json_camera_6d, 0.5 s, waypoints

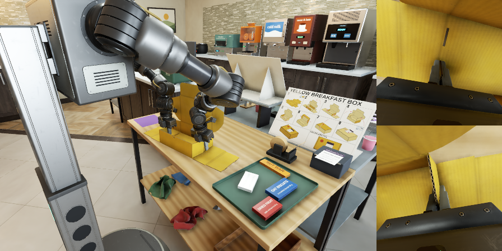R 91 116 1089, 23 78 59, 75 25 -62, 4. L -113 63 1221, 7 89 45, 71 27 -65, 2. Base. Camera 1349, -2 -91 -41
{"right": {"position": [0.091, 0.116, 1.089], "rotation": [0.625, -0.578, 0.524, 0.747, 0.248, -0.617], "gripper": 0.004}, "left": {"position": [-0.113, 0.063, 1.221], "rotation": [0.699, -0.370, 0.612, 0.712, 0.272, -0.648], "gripper": 0.002}, "base": [0.000, 0.000, 0.000]}

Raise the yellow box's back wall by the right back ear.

{"right": {"position": [0.090, 0.123, 1.096], "rotation": [0.625, -0.566, 0.538, 0.753, 0.255, -0.606], "gripper": 0.000}, "left": {"position": [-0.114, 0.058, 1.219], "rotation": [0.685, -0.399, 0.609, 0.723, 0.273, -0.634], "gripper": 0.023}, "base": [0.000, 0.000, 0.000]}
